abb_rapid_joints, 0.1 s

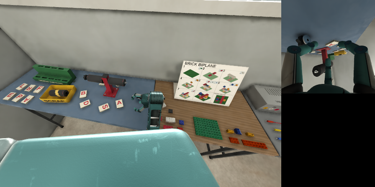R joints -82 20 121 5 -110 -106, 32 439 76, -64 29 -71, -74 -47 48, 64, tips 0 -40 153, 35 20 152, -35 20 152. Torso joints 565. Base. Head 86 52. Camera 35 75 653, 4 61 -79, 100 -7 0
MoveAbsJ [-82.0,20.2,121.2,5.4,-109.8,-106.0], vmax, fine, tool0;
g_MoveTo 64.0;
Set_thumb [0.0,-40.2,152.6];
Set_index [35.0,20.2,152.3];
Set_middle [-34.8,20.1,152.3];
Set_torso [564.7];
Set_base [0.0,0.0,0.0];
Set_head [86.0,52.0];

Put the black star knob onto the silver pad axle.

MoveAbsJ [-82.9,22.4,118.4,3.5,-108.6,-120.8], vmax, fine, tool0;
g_MoveTo 64.2;
Set_thumb [0.0,-39.8,152.6];
Set_index [34.4,20.0,152.2];
Set_middle [-34.6,19.8,152.3];
Set_base [-0.1,0.0,0.0];
Set_head [85.9,52.0];
